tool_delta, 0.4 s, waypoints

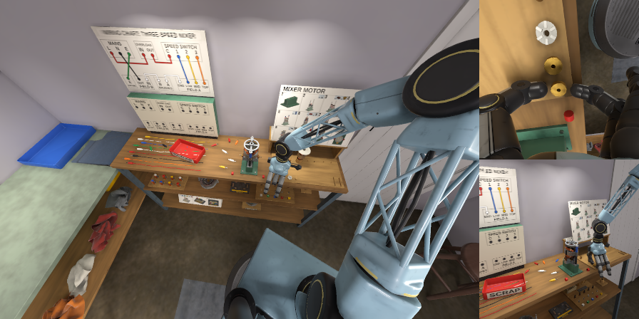R 203 803 454, 0 100 -1, -35 -1 -94, 33, tips 0 -30 157, 30 110 167, 0 27 159, -30 110 167. Camera 806, 0 81 58, 100 0 0

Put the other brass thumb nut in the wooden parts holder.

R499500491500500500503t500500501i500514490m500502501r500513490
